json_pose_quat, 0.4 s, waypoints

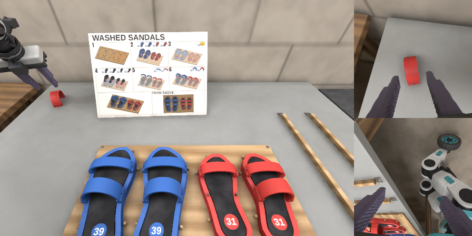R 210 -548 102, 7 61 -79, -99 11 0, 103. L 562 646 108, 40 26 -88, 55 -83 1, 50. Base. Camera 151 23 436, 72 20 -66, 26 -96 0
{"right": {"position": [0.210, -0.548, 0.102], "rotation": [0.241, -0.631, 0.705, 0.216], "gripper": 0.103}, "left": {"position": [0.562, 0.646, 0.108], "rotation": [0.067, -0.928, -0.280, -0.237], "gripper": 0.050}, "base": [0.000, 0.000, 0.000]}

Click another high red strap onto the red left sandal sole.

{"right": {"position": [0.210, -0.549, 0.102], "rotation": [0.243, -0.633, 0.702, 0.216]}, "left": {"position": [0.570, 0.653, 0.109], "rotation": [0.078, -0.919, -0.296, -0.248]}, "base": [-0.001, 0.000, 0.000]}
